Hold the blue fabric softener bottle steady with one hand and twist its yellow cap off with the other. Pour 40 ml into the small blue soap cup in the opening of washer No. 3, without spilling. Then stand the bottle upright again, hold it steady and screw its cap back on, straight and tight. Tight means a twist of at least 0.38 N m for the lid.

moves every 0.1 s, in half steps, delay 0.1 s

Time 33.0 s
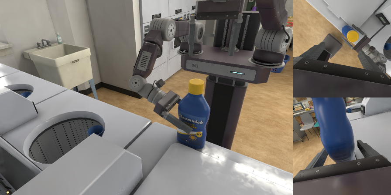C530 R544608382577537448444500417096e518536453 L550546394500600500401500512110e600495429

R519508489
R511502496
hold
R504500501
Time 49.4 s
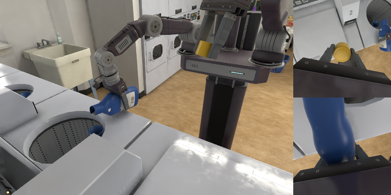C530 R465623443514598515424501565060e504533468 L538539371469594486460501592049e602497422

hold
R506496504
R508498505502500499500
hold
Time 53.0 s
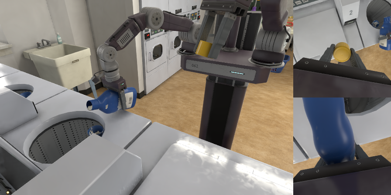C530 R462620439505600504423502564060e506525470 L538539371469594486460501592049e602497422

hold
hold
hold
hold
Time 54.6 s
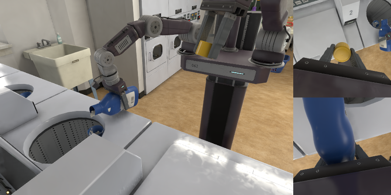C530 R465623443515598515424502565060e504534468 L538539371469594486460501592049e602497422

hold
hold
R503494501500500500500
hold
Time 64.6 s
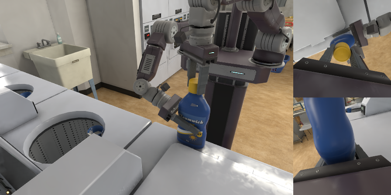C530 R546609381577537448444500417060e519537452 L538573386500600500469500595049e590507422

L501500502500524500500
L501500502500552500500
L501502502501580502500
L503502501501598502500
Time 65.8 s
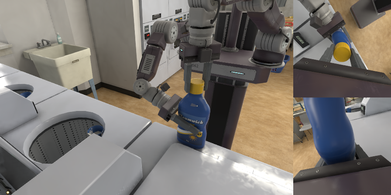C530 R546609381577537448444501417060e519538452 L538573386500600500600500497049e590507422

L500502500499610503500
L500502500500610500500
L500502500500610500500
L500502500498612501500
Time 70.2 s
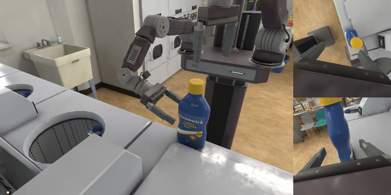C530 R526600395577537448443500418110e509533462 L554548396499600499409499460110e606490433

R454478532 L519484512
R467482525
R484488514
hold
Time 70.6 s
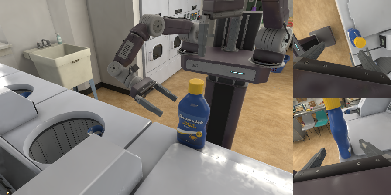C530 R518597400577537448444500417110e506532466 L555546398500600500409500460110e607489434

R503498501
hold
hold
hold
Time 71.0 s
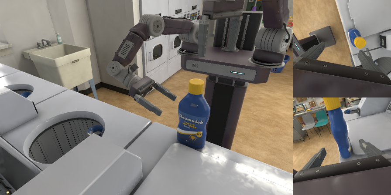C530 R518597400577537448444500417110e506532466 L556546398500600500409500460110e607489434

hold
hold
hold
hold
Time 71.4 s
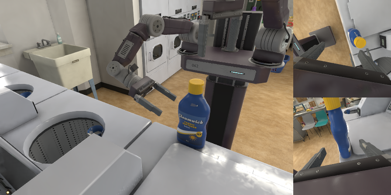C530 R518597400577537448444500417110e506532466 L556546398500600500409500460110e607489434

hold
hold
hold
hold
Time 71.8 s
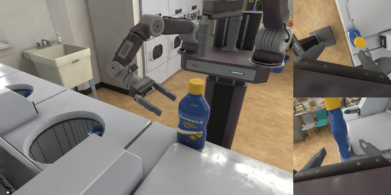C530 R518597400577537448444500417110e506532466 L556546398500600500409500460110e607489434

hold
hold
hold
hold
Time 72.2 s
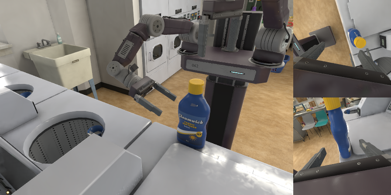C530 R518597400577537448444500417110e506532466 L556546398500600500409500460110e607489434

done
